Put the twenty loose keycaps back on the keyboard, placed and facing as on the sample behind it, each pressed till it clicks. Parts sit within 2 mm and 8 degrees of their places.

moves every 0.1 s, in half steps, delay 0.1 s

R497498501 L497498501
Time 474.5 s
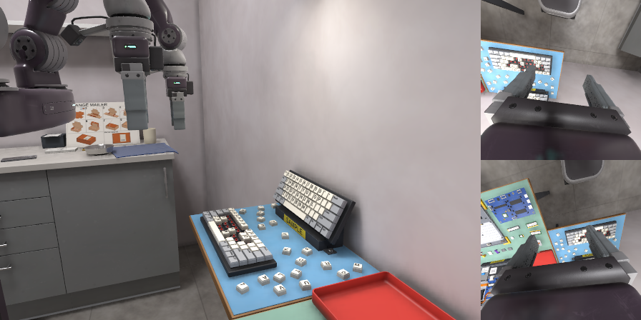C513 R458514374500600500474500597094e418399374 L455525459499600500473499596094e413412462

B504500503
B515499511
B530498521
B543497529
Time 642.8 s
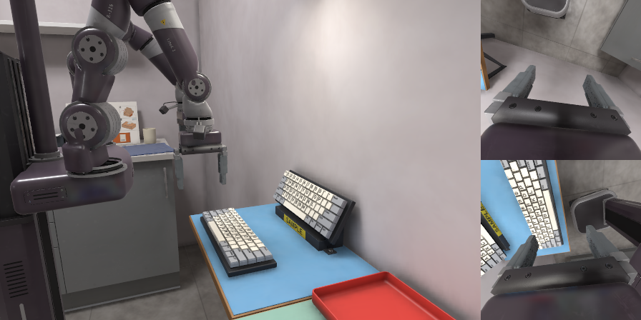C513 R476557425500600500405500470094e439440422 L448552537499600500457500590094e400449516

hold
hold
hold
hold
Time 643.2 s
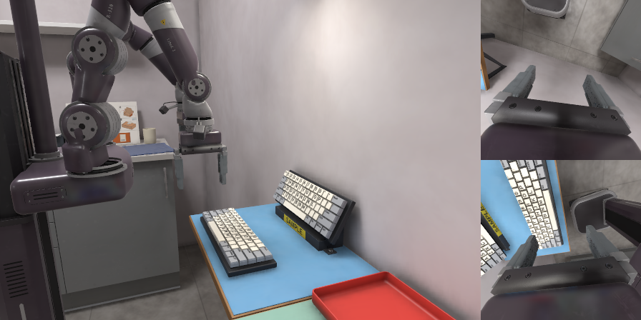C513 R476557425500600500405500470094e439440422 L448552537499600500457500590094e400449516

hold
hold
hold
hold
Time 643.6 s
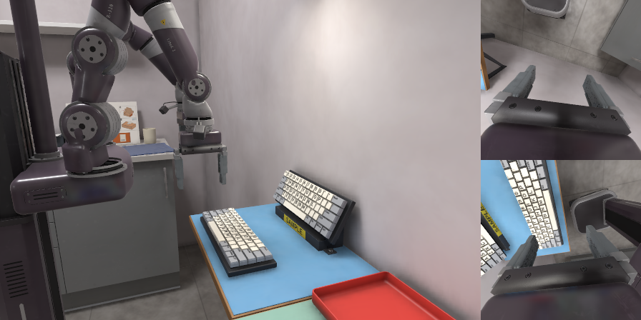C513 R476557425500600500405500470094e439440422 L448552537499600500457500590094e400449516

done
